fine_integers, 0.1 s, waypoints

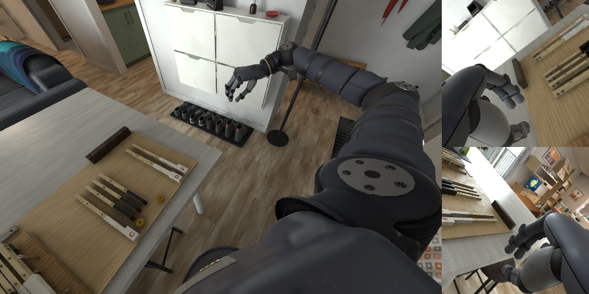R 519 -371 1131, 15 40 -90, 33 84 43, 15, tips 15 32 124, 24 61 126, 6 62 125, -10 40 66, -22 39 60. L 534 422 1123, 11 -26 -96, -43 86 -28, 26, tips 15 -27 124, 23 -67 125, 7 -67 125, -10 -40 66, -21 -39 59. Base. Camera 112 -41 1499, 51 -34 -79, -55 -83 0
51936,-37147,113088,5476,29386,6679,1458,1511,3175,12414,2398,6106,12581,601,6159,12533,-1021,4031,6566,-2155,3882,5969,53406,42201,112285,-7063,29757,-4368,2551,1469,-2671,12438,2337,-6749,12543,651,-6696,12492,-981,-4026,6606,-2146,-3935,5949,0,0,0

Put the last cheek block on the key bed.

51947,-37198,113067,5480,29387,6686,1482,1476,3177,12463,2397,6119,12581,599,6166,12531,-1026,4035,6486,-2108,3931,5931,59247,34725,108285,-13159,27777,-3337,2684,1482,-2620,12436,2337,-6821,12544,677,-6730,12493,-983,-4033,6560,-2074,-3887,5958,0,0,0
